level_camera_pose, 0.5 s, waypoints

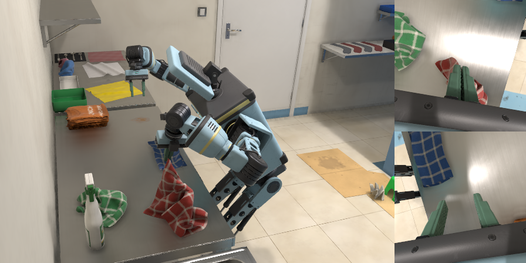R -272 758 1840, 10 91 -40, -97 0 -24, 45. L -86 771 1264, -19 95 25, 95 12 30, 2. Base. Camera 1887, 2 46 89, 100 -3 0
R432689710510591460403500476045 L479693566481595525595512530002 B500500500

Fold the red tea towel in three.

R432689710510590457403500477045 L474673573468584544592518534004
